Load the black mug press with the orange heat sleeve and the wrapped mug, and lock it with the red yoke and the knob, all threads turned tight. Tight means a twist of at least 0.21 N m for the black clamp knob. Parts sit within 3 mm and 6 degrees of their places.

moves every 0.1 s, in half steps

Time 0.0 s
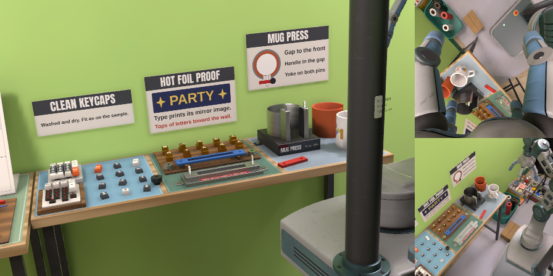C519 R622552547500600500408500460160t500407658i593500658m500593658r407500658e621518482

Rt500501500i499500500m500499500r501500500
R496504505t500512500i488500500m500488500r512500500
R492510513
R484520526t500511499i489500499m500489499r511500499
R477530539t500511499i490500499m500490499r510500499
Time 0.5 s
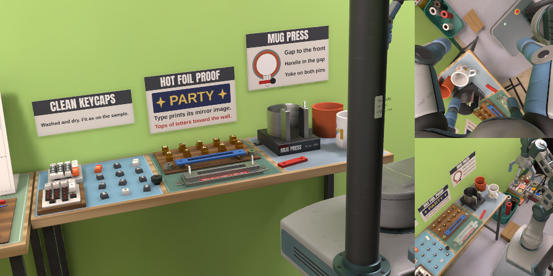C519 R620555551500600500408500461140t500421657i580500658m500580658r420500658e620518484

R472538550t500512500i489500500m500489500r511500500
R470540554t500512500i488500500m500488500r512500500
R470540554t500513500i488500500m500488500r512500500
R471540551t500512500i488500500m500488500r512500500
R471542551t500512500i488500500m500488500r512500500
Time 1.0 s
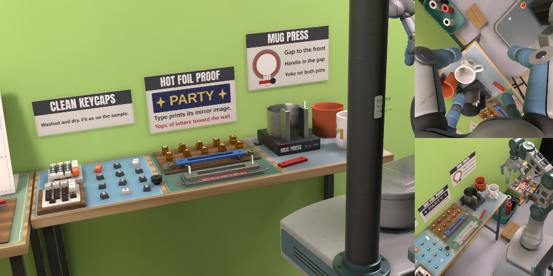C519 R612566565500600500408500460102t500441657i563500658m500562658r438500658e618518494

R469542552t500512500i488500500m500488500r512500500
R470540554t500512500i488500500m500488500r512500500
R470540554t500512500i488500500m500488500r512500500
R471540551t500512500i488500500m500488500r512500500
R471540551t500512500i488500500m500488500r512500500
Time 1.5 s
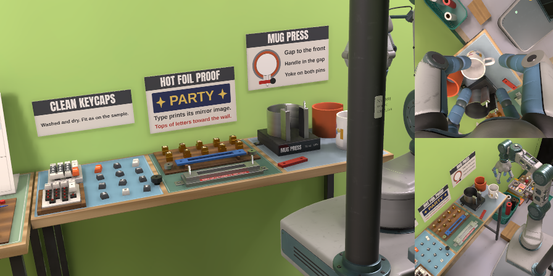C519 R604577579500600500408500461065t500460657i545500658m500545658r455500658e615519507

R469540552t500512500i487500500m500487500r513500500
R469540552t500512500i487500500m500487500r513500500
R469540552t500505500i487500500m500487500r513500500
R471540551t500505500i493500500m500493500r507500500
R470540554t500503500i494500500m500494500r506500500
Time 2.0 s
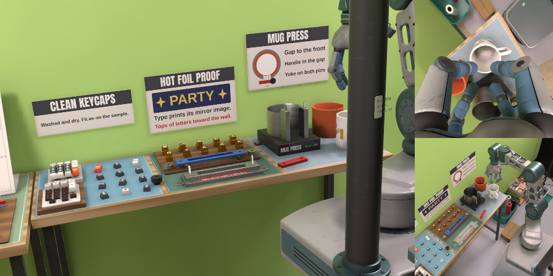C519 R595588592500600500408500461036t500473658i528500658m500528658r472500658e610522520

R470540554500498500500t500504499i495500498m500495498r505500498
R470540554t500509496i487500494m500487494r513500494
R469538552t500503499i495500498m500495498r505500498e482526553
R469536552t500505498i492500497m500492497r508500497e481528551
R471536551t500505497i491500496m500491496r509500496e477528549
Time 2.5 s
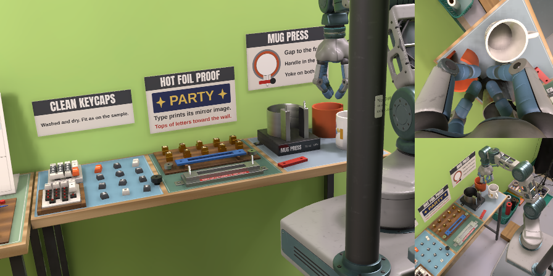C519 R587598606500600499408500460018t500481655i518500654m500518654r482500654e604528536

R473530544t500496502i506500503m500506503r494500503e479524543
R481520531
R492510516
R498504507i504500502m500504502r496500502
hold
